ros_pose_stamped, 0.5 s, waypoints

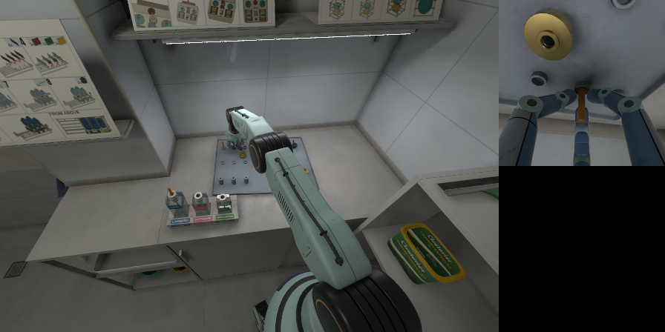R 783 -19 858, 33 -1 -94, 50 85 17, 18, tips 0 -17 146, 14 8 147, -15 9 147. Base. Camera 41 182 1561, 61 -24 -76, -37 -93 0
pose: {position: {x: 0.7826, y: -0.0186, z: 0.8578}, orientation: {x: 0.268, y: 0.948, z: 0.042, w: 0.164}}
gripper: {position: 0.0176}
thumb: {thumb_x: 0.0000, thumb_y: -0.0167, thumb_z: 0.1464}
index: {index_x: 0.0142, index_y: 0.0083, index_z: 0.1470}
middle: {middle_x: -0.0150, middle_y: 0.0086, middle_z: 0.1468}
base: {forward: 0.0000, left: 0.0000, turn_left: 0.000}

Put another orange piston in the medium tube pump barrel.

pose: {position: {x: 0.7826, y: -0.0187, z: 0.8579}, orientation: {x: 0.268, y: 0.948, z: 0.042, w: 0.164}}
gripper: {position: 0.0000}
thumb: {thumb_x: 0.0000, thumb_y: -0.0088, thumb_z: 0.1465}
index: {index_x: 0.0066, index_y: 0.0038, index_z: 0.1467}
middle: {middle_x: -0.0075, middle_y: 0.0041, middle_z: 0.1464}
base: {forward: -0.0001, left: 0.0002, turn_left: 0.000}
